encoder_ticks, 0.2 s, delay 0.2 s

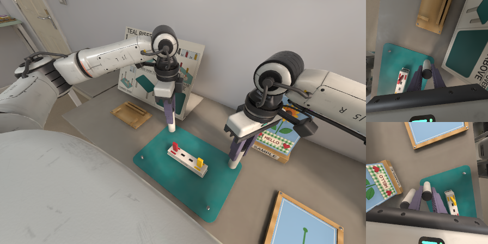R joints 89 3 -86 85 -92 94 -161, 423 56 75, 0 0 -100, -89 45 0, 27. L joints 69 63 -61 110 -96 102 161, 424 316 74, 0 0 -100, 90 44 0, 27. Torso joints 380. Base. Camera 134 47 465, 55 41 -73, 59 -81 0
3058,2081,1068,3013,1006,3116,211,27,2827,2760,1351,3303,956,3209,3880,27,380,0,0,2048

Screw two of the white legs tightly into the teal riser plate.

3054,2081,1081,3013,1002,3127,707,22,2846,2762,1336,3302,965,3209,3386,22,376,0,0,2048
